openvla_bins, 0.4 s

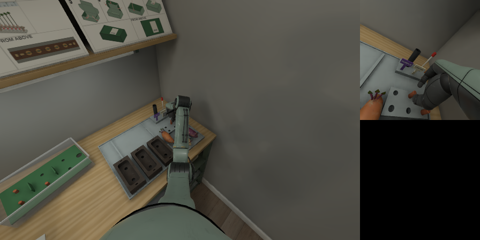R -59 -15 946, -3 66 75, -41 -69 60, 12, tips 19 34 149, 21 78 150, 8 53 89, -13 49 79. Base. Camera 748, 0 -70 -71

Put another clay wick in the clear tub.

127 139 138 130 128 128 27 128 128 128 128 128 128 128 128 128 128 128 128 128 128 128
